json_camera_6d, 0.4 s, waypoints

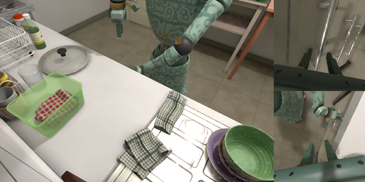R -85 -293 817, -2 67 74, -11 74 -66, 30. L -81 72 980, -48 88 6, 36 13 92, 41. Base. Camera 810, 2 -66 -75
{"right": {"position": [-0.085, -0.293, 0.817], "rotation": [0.994, 0.094, -0.061, -0.110, 0.739, -0.665], "gripper": 0.030}, "left": {"position": [-0.081, 0.072, 0.980], "rotation": [-0.801, -0.462, 0.381, 0.364, 0.131, 0.922], "gripper": 0.041}, "base": [0.000, 0.000, 0.000]}

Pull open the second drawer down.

{"right": {"position": [-0.085, -0.293, 0.817], "rotation": [0.994, 0.094, -0.061, -0.111, 0.739, -0.665], "gripper": 0.030}, "left": {"position": [-0.081, 0.072, 0.980], "rotation": [-0.801, -0.460, 0.383, 0.364, 0.135, 0.922], "gripper": 0.029}, "base": [0.000, 0.000, 0.000]}
